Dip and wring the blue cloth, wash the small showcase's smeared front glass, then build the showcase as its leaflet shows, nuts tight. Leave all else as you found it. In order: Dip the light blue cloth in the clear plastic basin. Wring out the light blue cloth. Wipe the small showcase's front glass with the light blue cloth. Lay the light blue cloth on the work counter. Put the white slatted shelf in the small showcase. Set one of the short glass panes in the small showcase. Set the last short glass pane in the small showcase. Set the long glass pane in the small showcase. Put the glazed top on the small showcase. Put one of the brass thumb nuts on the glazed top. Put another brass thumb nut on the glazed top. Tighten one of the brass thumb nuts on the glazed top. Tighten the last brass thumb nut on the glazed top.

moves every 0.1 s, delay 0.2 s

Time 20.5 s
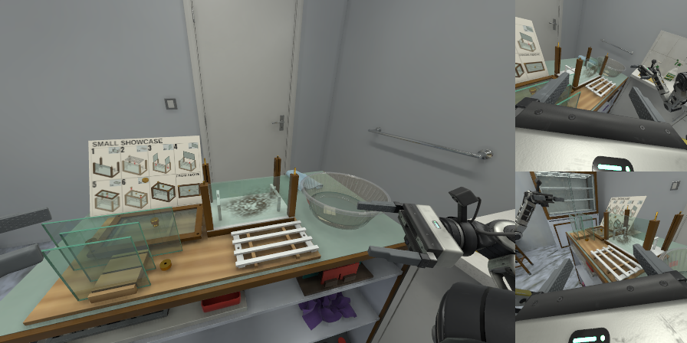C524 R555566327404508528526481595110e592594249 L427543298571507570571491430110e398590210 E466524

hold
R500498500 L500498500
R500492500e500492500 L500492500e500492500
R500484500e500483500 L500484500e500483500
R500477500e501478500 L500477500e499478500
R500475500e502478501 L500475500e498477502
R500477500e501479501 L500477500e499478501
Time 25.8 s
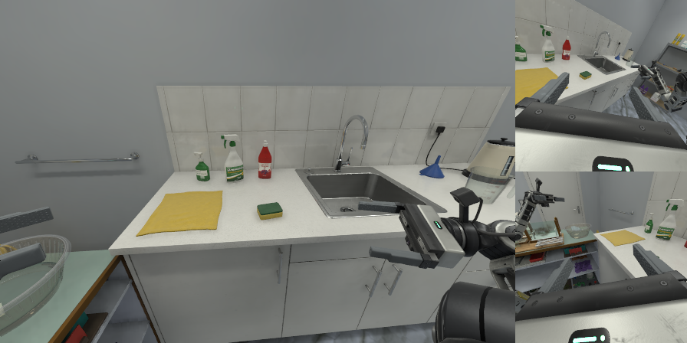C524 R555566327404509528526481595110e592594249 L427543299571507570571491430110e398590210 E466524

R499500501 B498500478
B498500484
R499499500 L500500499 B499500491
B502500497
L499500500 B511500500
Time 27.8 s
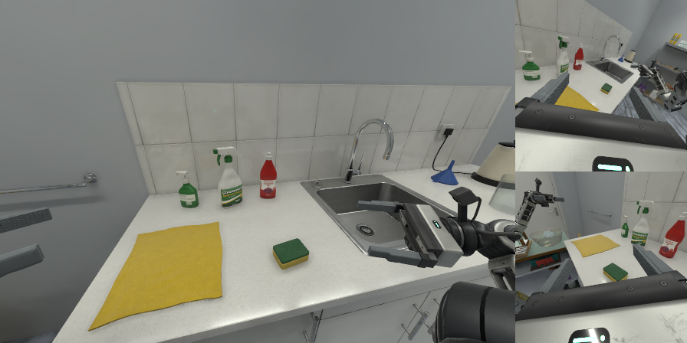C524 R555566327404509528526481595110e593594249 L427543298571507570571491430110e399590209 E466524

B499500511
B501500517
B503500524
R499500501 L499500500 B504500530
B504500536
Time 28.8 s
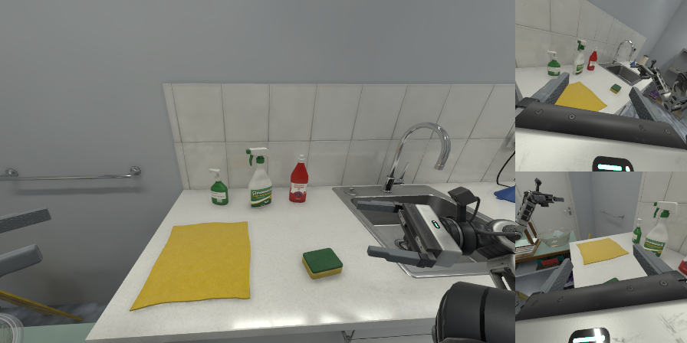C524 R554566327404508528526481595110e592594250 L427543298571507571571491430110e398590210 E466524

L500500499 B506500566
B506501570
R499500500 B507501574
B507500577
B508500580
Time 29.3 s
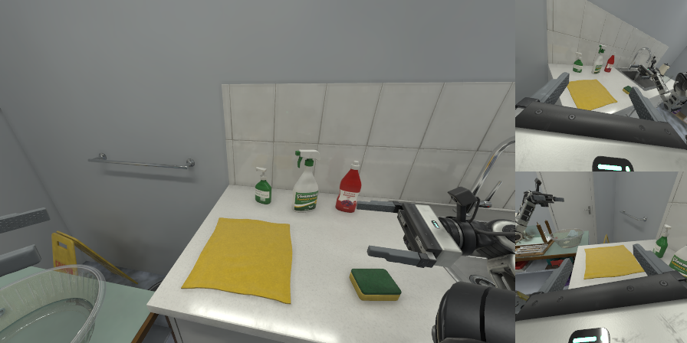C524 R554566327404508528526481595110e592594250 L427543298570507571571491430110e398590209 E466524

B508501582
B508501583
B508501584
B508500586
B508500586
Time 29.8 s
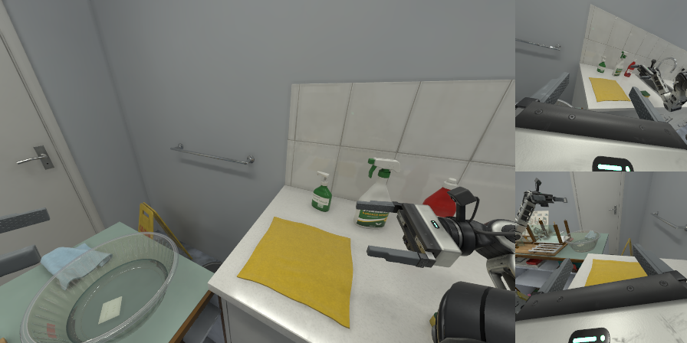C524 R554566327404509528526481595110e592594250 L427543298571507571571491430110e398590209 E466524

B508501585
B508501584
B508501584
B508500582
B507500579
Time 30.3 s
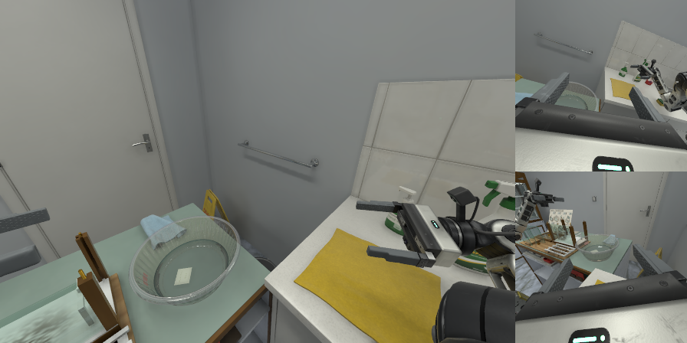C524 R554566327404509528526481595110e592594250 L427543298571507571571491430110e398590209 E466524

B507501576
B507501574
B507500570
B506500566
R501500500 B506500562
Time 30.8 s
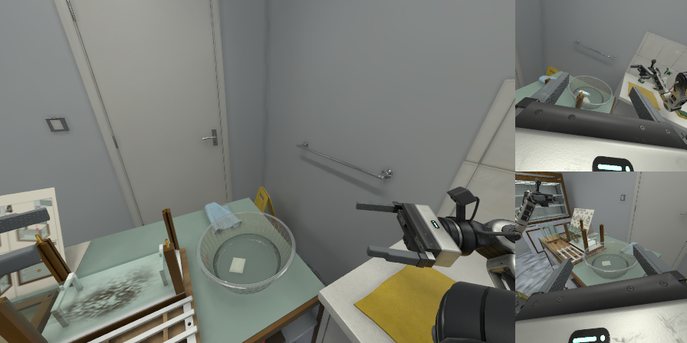C524 R554566327404509528526481595110e592594250 L427543298571507571571491430110e398590209 E466524

B506501558
B505501552
B504500546
L501500500 B504500541
R501500500 B503500536
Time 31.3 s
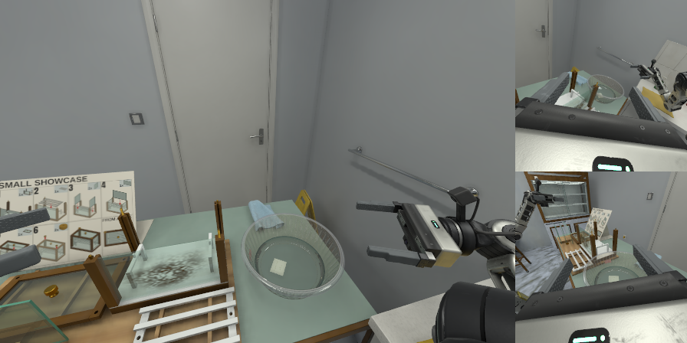C524 R554566327404509528526481595110e592594249 L427543298571507571571491430110e398590209 E466524

B503500530
R501500499 B502500523
B502500517
R501500500 L501500501 B501500510
B500500504
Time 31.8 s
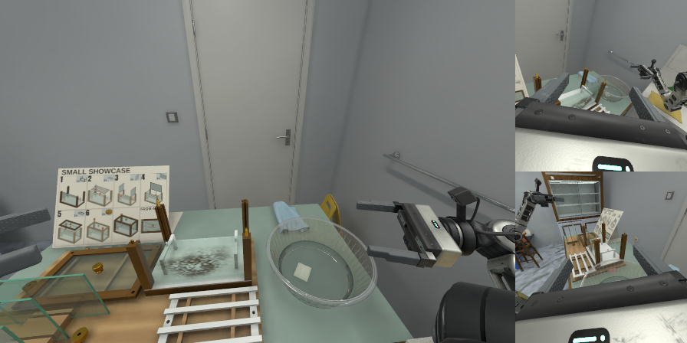C524 R554566327404509528526481595110e592594250 L427543298571507571571491430110e398590209 E466524

hold
hold
hold
hold
E498508
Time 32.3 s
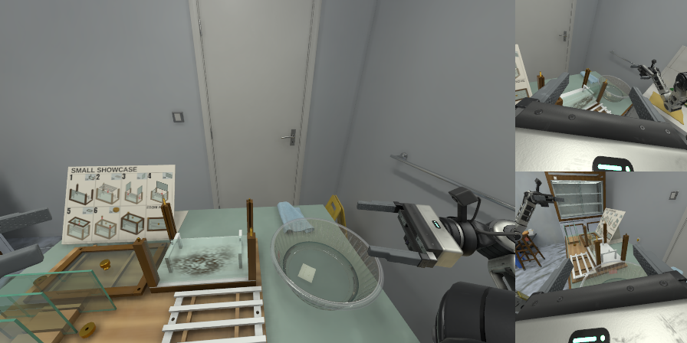C524 R555566327404509528526481595110e592594250 L427543298571507571571491430110e398590210 E466524

E491531
E483557
E478574
E480568
E487544
hold
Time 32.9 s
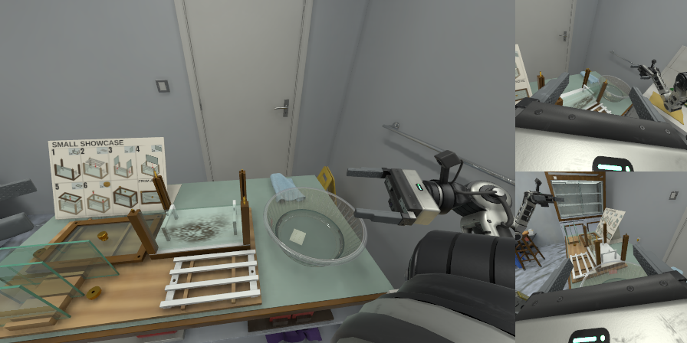C535 R549562331403509523521481596110e591590255 L424539295567507574574491434110e399586205 E463535

hold
hold
hold
hold
hold
hold
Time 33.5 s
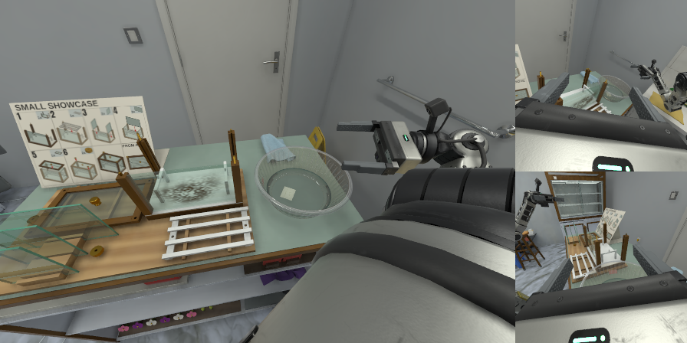C543 R545559334402508519517481597110e590587261 L421536293563507577577491437110e401583202 E460544

R499501503
R497503508498499501500e499502509
R493505514496498501500e497504518
R489506521494497501500e496505526
R485508527493496501500e495505533
R480509532492495500500e493503539
R476509536491495498500e492500544
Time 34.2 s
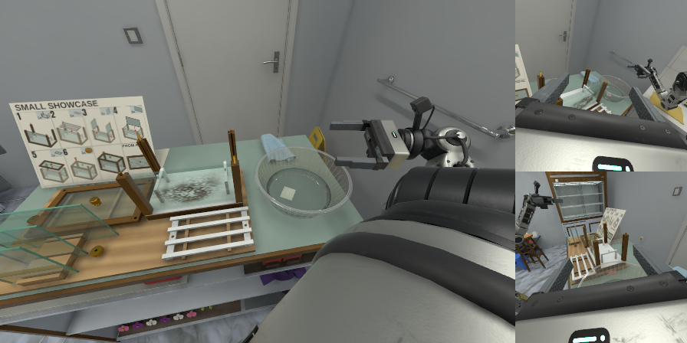C543 R542561340402508515514487598110e589589268 L421536293563507577577491437110e401583202 E460544

R474509539490496496500e491496548
R472509542489496493500e490492550
R473508543489497490500e490486551
R476506543489500487500e491481548
R481505542490502485500e492476545
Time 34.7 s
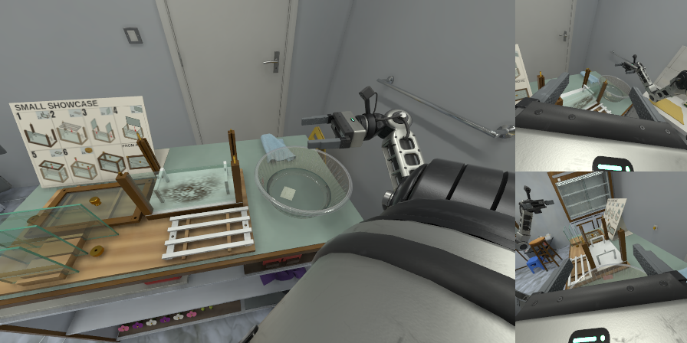C543 R529566360401515504505504600110e584588292 L421536293563507577577491437110e401583202 E460544

R488503542491504484500e494472541
R497502541492507484500e496470535
R505500538493509484500e498469529
R512498534494510484500e500470523
R516497531495511486500e501472518
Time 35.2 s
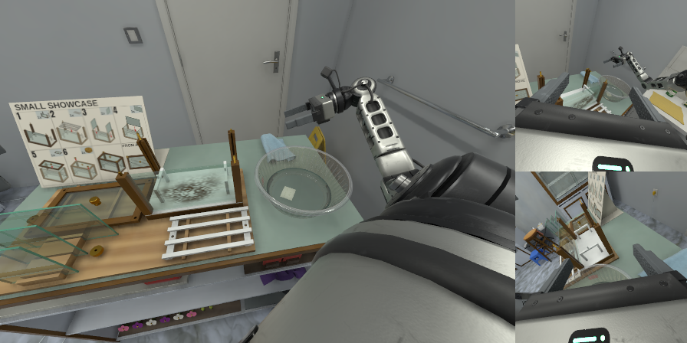C543 R521568382409541502511520597110e580574316 L421536293563507577577491437110e401583202 E460544

R518497526496511488500e502476513
R518496520497509491500e502481509
R516497514497507493500
R510498509498505496500
R505499504500503498500
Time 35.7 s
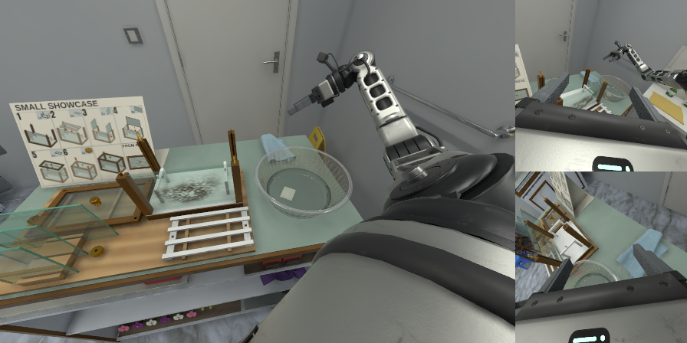C543 R529567397422562512533524591110e581561325 L421536293563507577577491437110e401584202 E460544

hold
hold
hold
R499500500
R498500500
R496501501499500499500
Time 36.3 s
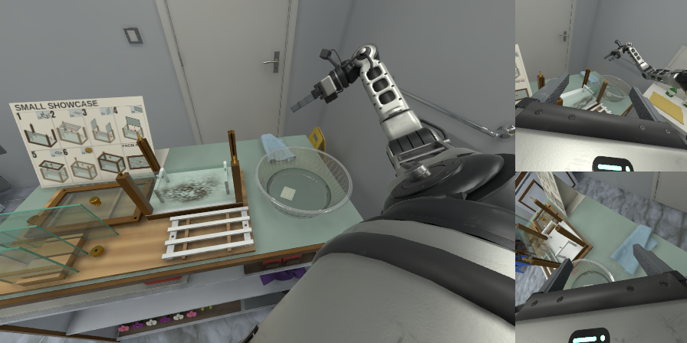C543 R532566400426565515539524589110e581558325 L421536293563507577577491437110e401583202 E460544

R494502501498501498500
R492503502497502498500
R489503503497502498500
R486505503496503497500e495495506
R485505503495504496500e495493507
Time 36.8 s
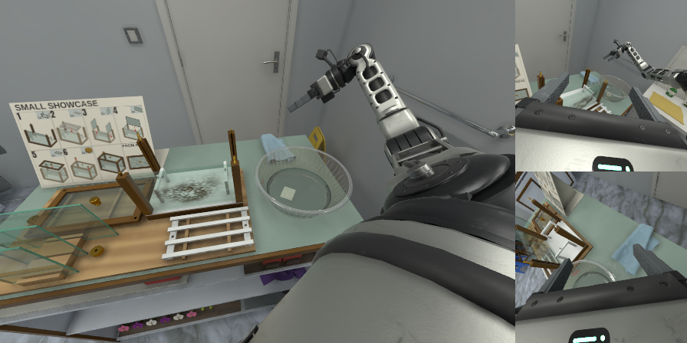C543 R529567400427567514541525588110e580558327 L421536293563507577577491437110e401583202 E460544

R484505504495504495500e494492507
R484506504496505494500e493492508
R484506505496506493500e493491507
R484506505496507493500e493489508
R485506506496508493500e493488508
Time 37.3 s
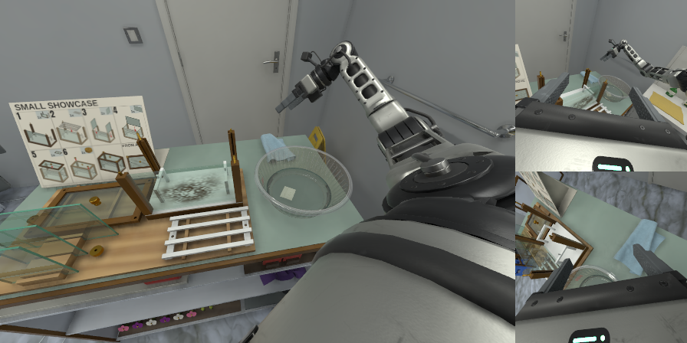C543 R521569402434574513549529582110e577554330 L421536293563507577577491437110e400583202 E460544

R488505506497508492500e493488507
R491505507497509492500e493487507
R492504507498510492500e494486506
R495504508499511492500e495487505
R498503508500511492500e496487504
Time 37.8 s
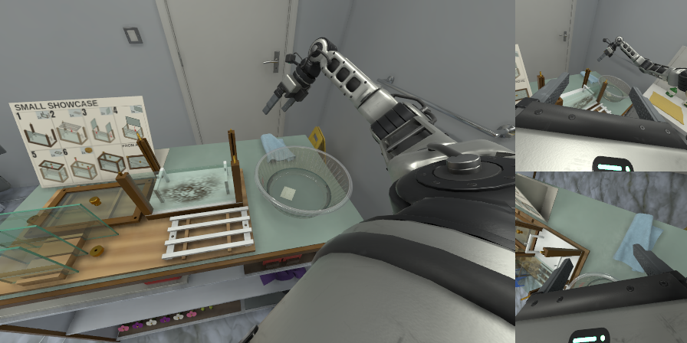C543 R514573405448584516564526572110e572548334 L421536293563507577577491437110e400583202 E460544

R501503509500511493500e497484504
R503502510501511493500e497486503
R506501510502511493500e498488502
R507501509502511494500e499487502
R509500509502510495500e500487501
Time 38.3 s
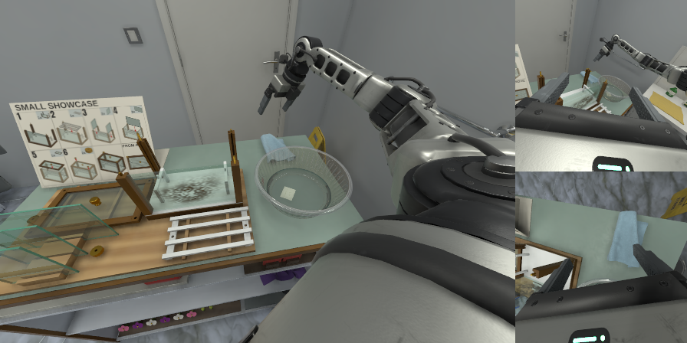C543 R513574410465590525581516557110e570540337 L421536293563507577577491437110e401584202 E460544

R510500508502510495500e500488501
R510499508502509495500e500490500
R509499507503508496500e501493500
R508499506502506497500e501495500
R508499505502505498500e500495501
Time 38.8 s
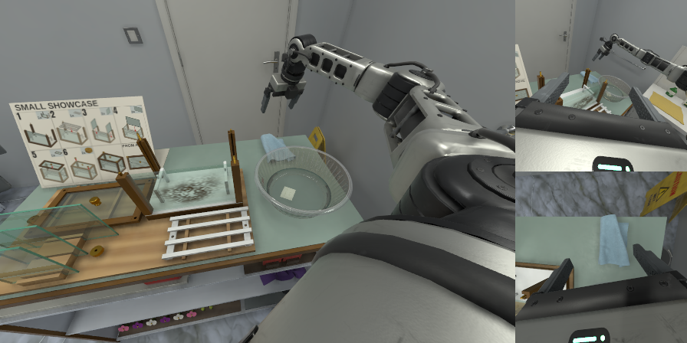C543 R518574415480592534591505541110e569534337 L421536293563507577577491437110e401583202 E460544

R506499504501504498500e500495500 Le500499499
R504500502501503499500e500496500
hold
hold
hold
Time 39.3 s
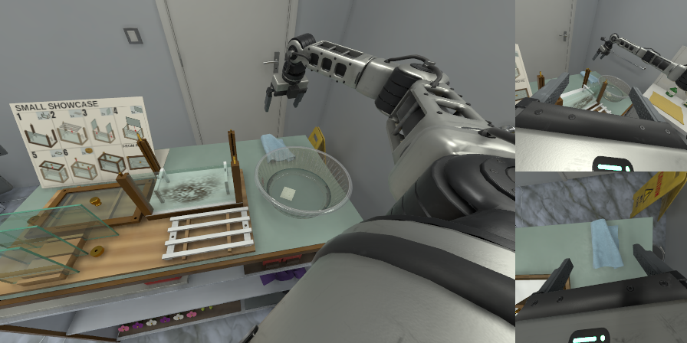C543 R521574417487591538595500532110e570532337 L421536293563507577577491437110e401584202 E460544

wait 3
R499521503
R499542506
R499551508
R498549508
R498549507
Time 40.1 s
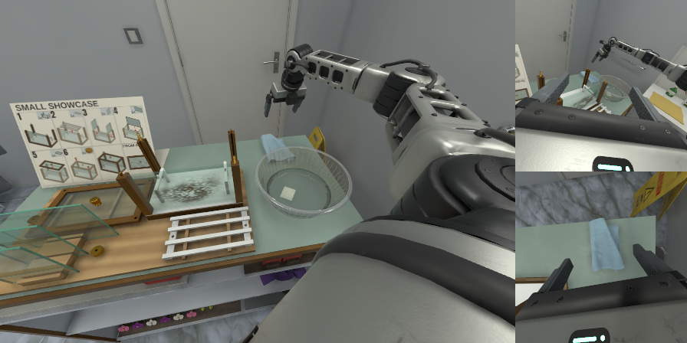C543 R521583419487591538595500532110e569534338 L421536293563507577577491437110e400583202 E460544

R498549507
R499547507
R499544507
R499537506
R499529505
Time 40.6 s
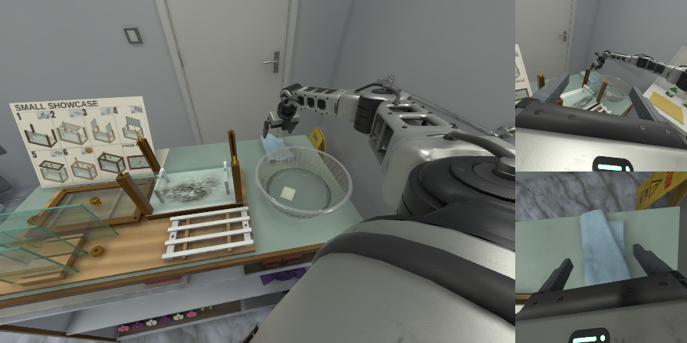C543 R520609422487591538595500532110e561544339 L421536293563507577577491437110e400583202 E460544

R498524505
R498521504
R499513502
R500504501
hold
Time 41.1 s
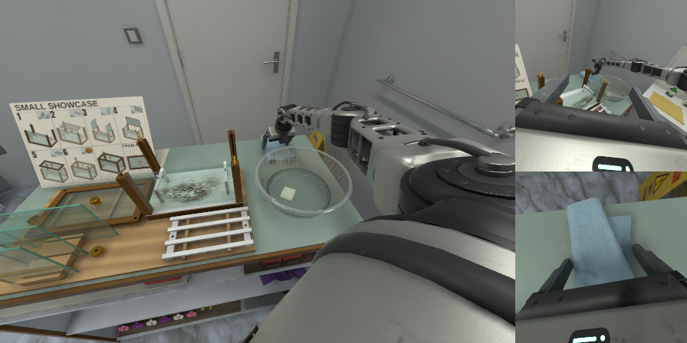C543 R519626425487591538595500532110e551552340 L421536293563507577577491437110e400583202 E460544

R500501500500500500490
R500501500500500500490
R501501500500500500490
R501501500500500499490
R500500500500500499497
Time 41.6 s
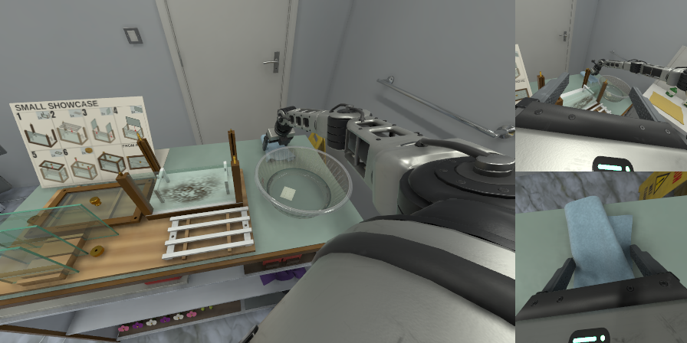C543 R519626426487591539595500532100e550553340 L421536293563507577577491437110e401583202 E460544

hold
hold
hold
R500501500500500500490
R500501500500500500490
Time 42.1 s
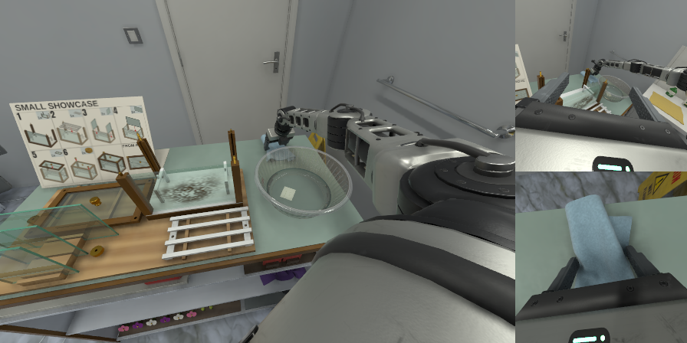C543 R519626425487591539595500532087e550553340 L421536293563507577577491437110e400583202 E460544

R500501500500500500490
hold
R500501500500500500497
hold
R500501500500500500490
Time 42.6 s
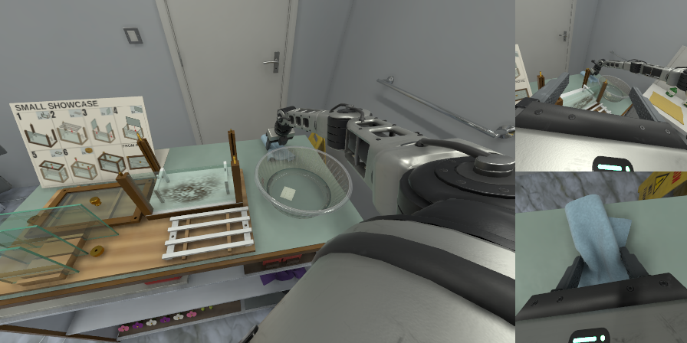C543 R519626425487591539595500532064e550553340 L421536293563507577577491437110e400583202 E460544

R500501500500500500490
R501500501500500500490
hold
R500501500
hold
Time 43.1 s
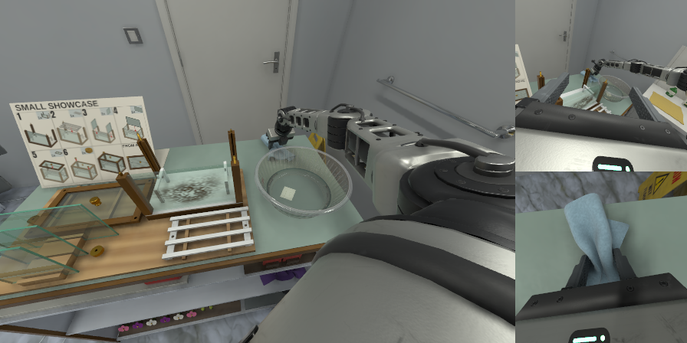C543 R520626426487591539595500532044e550553340 L421536293563507577577491437110e401583202 E460544

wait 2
R500501500500500500490
R500500500500500500490
R500501500500500500490
R500501500499500500490
R500501500499500500497
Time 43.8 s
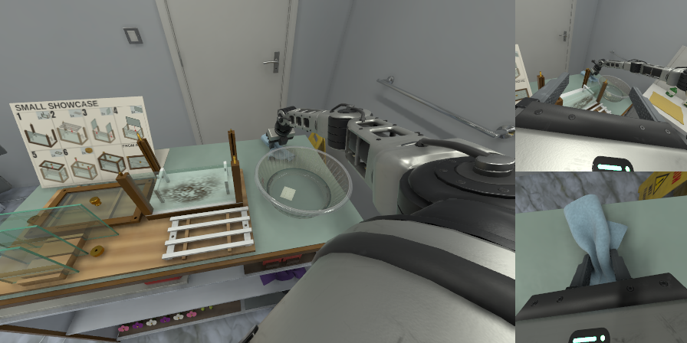C543 R520626425487591539595500532025e550553340 L421536293563507577577491437110e401583202 E460544

hold
hold
R500501500501500500490
R500501500500500500490
R500501500500500500492
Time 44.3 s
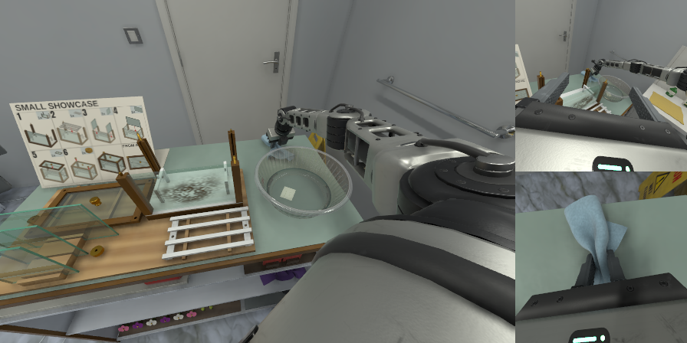C543 R519626426487591538595500532016e549553340 L421536293563507577577491437110e401583202 E460544

R500501501500500500492
R500501501500500499493
R500501500500500499493
R500501500500500500493
hold
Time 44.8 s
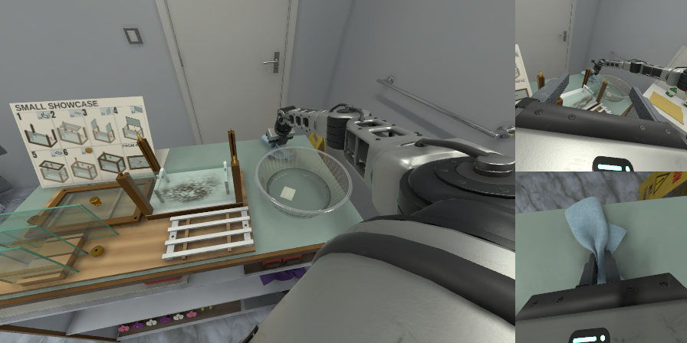C543 R519626426487591538595500532013e549553340 L421536293563507577577491437110e400583202 E460544

hold
hold
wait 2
R501482498
R502462496
R503452495
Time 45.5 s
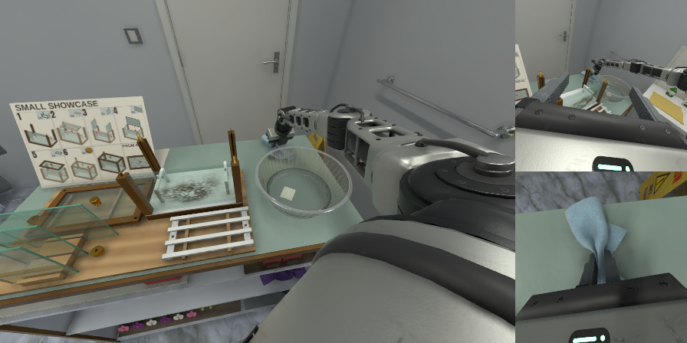C543 R519626425487591538595500532013e550553340 L421536293563507577577491437110e401583202 E460544

R502453494
R501454494
R502453495
R502453495
R502454495
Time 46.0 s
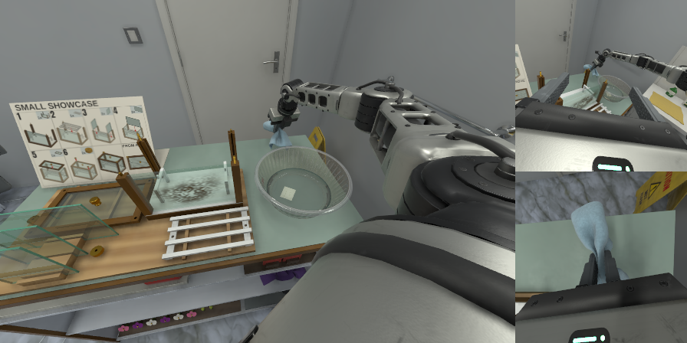C543 R520601422487591539595500532013e563542339 L421536293563507577577491437110e400583202 E460544

R501454495e507482499
R502457495
R501473496
hold
hold
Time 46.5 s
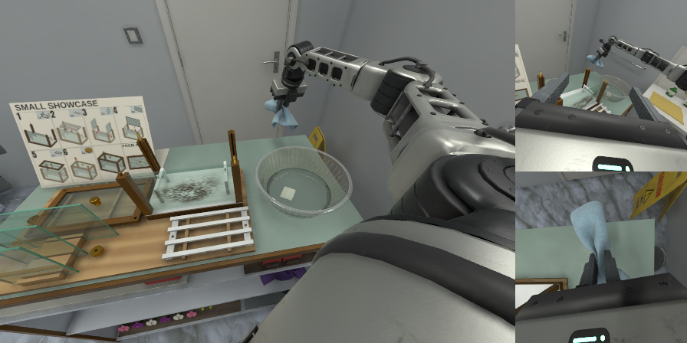C543 R521577420486591539595500532013e568533338 L421536293563507577577491437110e400583202 E460544

hold
hold
hold
hold
hold
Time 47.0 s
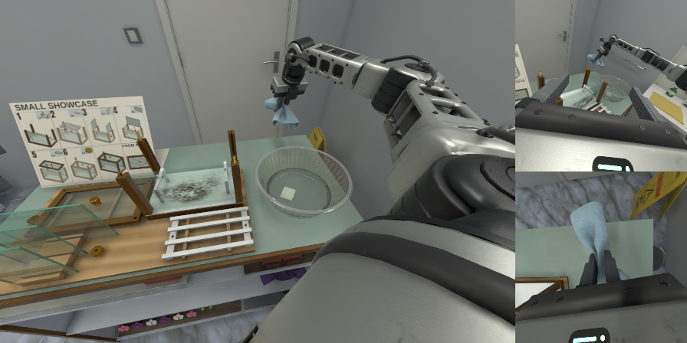C543 R522576419487591538595500532013e568532338 L421536293563507577577491437110e400583202 E460544

hold
hold
hold
hold
hold
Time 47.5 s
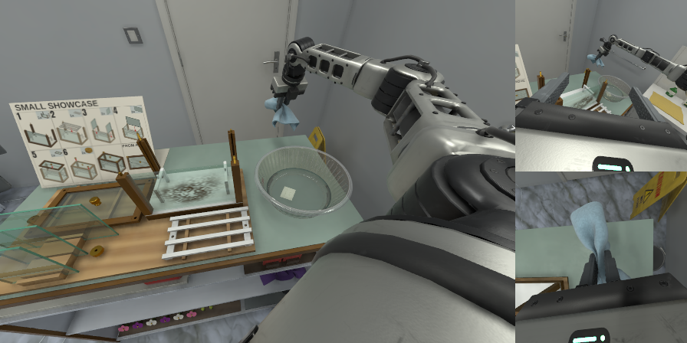C543 R522576419487591538595500532013e568532338 L421536293563507577577491437110e400583202 E460544

hold
hold
hold
hold
hold
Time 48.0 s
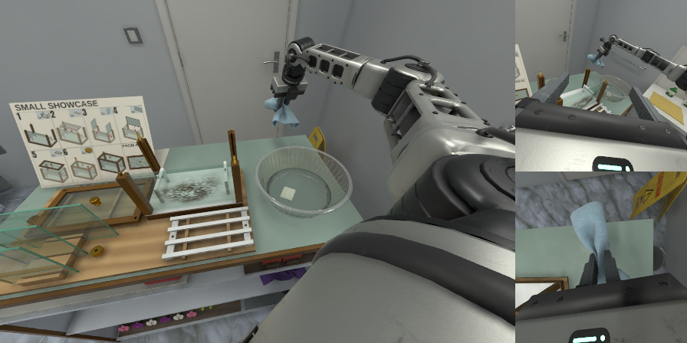C543 R521576419487591538595500532013e568532338 L421536293563507577577491437110e400583202 E460544

R504503478498501499500
R509506456497501498500
R512507446496501498500
R511507446495501499500
R510508447495501499500
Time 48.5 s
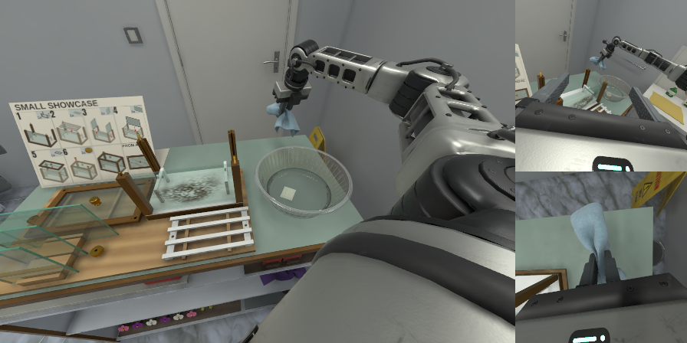C543 R524578408488592537595499531013e575532334 L421536293563507577577491437110e400583202 E460544

R511508446495502498500
R511507446495502498500
R511508447495501499500
R510512450495501499500
R509516455496501499500
